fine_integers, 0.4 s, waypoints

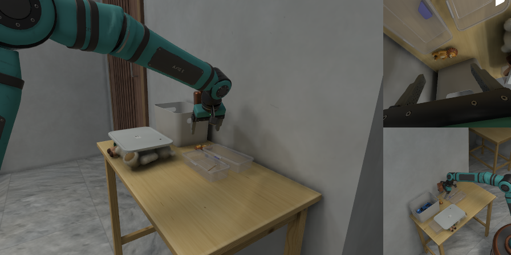R 690 -514 104, 51 9 -85, -26 96 -5, 94. Base. Camera -204 -440 370, 96 -2 -28, -2 -100 1
68995,-51415,10374,-3648,25705,263,9428,0,0,0

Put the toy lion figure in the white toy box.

72501,-51109,2159,-4178,25426,-8,9428,1,1,-1
